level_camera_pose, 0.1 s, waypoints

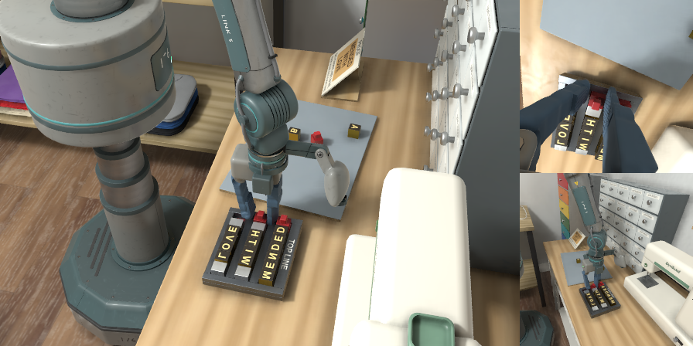R -1 787 694, 1 100 0, 97 -1 -25, 28. Camera 1581, -2 70 71, 100 2 0
R500697423501600500597499475028

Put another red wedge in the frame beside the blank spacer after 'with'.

R500696423501600499597499475028
